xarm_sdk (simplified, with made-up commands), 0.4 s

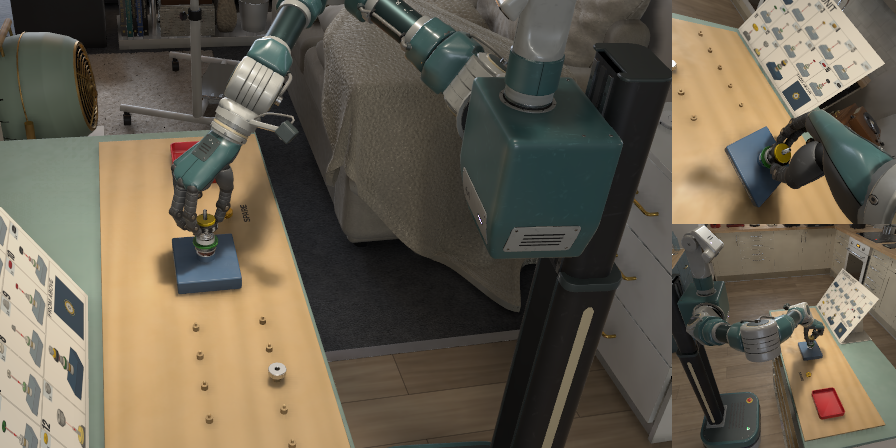R 511 -54 107, 0 0 -100, 82 58 0, 32, tips 15 22 124, 24 69 126, 6 69 126, -10 40 66, -22 39 59. Base. Camera 504 1054 894, -14 -80 -58, -99 13 7
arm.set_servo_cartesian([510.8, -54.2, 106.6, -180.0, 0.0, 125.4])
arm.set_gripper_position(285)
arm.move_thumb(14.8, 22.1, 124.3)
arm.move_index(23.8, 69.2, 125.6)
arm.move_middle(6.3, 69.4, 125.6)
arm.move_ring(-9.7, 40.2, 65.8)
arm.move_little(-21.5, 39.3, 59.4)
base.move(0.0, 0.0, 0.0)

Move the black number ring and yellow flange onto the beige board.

arm.set_servo_cartesian([510.6, -54.6, 115.3, -180.0, 0.0, 125.4])
arm.set_gripper_position(140)
arm.move_thumb(15.8, 28.1, 123.3)
arm.move_index(22.9, 65.2, 124.5)
arm.move_middle(6.3, 65.1, 124.3)
arm.move_ring(-9.7, 40.2, 62.8)
arm.move_little(-20.4, 39.3, 56.1)
base.move(0.0, -0.1, 0.0)
